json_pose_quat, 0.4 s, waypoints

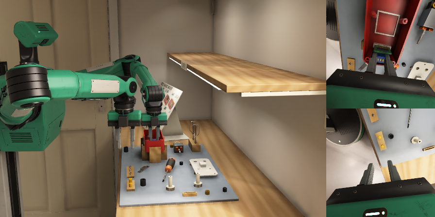R 467 -278 185, 0 1 -100, 100 -4 0, 36. L 562 29 105, 0 0 -100, 100 9 0, 19. Base. Camera 595 -1499 577, 0 98 -21, 100 -1 -1
{"right": {"position": [0.467, -0.278, 0.185], "rotation": [0.001, -0.722, -0.692, -0.003], "gripper": 0.036}, "left": {"position": [0.562, 0.029, 0.105], "rotation": [0.002, -0.673, -0.740, 0.000], "gripper": 0.019}, "base": [0.000, 0.000, 0.000]}

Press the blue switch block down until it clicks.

{"right": {"position": [0.468, -0.278, 0.184]}, "left": {"position": [0.561, 0.029, 0.093], "rotation": [0.003, -0.673, -0.739, 0.002], "gripper": 0.000}}
